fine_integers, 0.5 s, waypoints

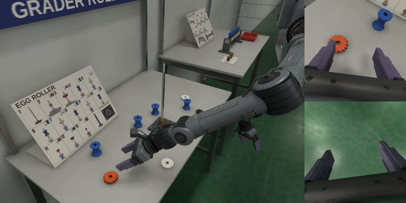R 84 63 563, -40 -8 -91, 69 -69 -24, 94. L 592 628 812, 76 21 -61, 26 -96 0, 78. Base. Camera 273 1124 1450, 31 -78 -55, -93 -37 0
8443,6272,56273,-27377,-12010,6162,9400,59152,62815,81189,-26946,-3600,-13187,7784,0,0,0

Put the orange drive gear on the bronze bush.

8453,6245,56268,-27376,-12008,6171,9400,60776,67562,81064,-26035,-5568,-12886,7783,12,-17,1
